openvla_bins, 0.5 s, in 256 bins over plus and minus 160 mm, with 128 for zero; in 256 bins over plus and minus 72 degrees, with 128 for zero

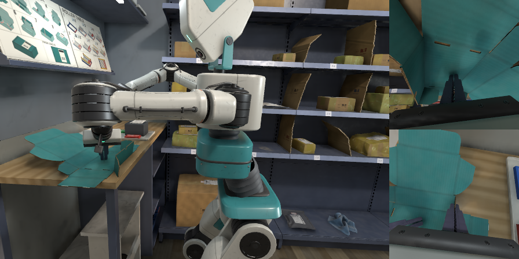R -438 56 1002, -45 87 20, 2 -21 98, 3. L -385 114 901, -29 59 75, -92 4 -39, 3. Base. Camera 339, 4 -98 -21

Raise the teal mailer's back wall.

152 142 130 128 124 142 9 128 128 128 128 128 128 14 128 128 128
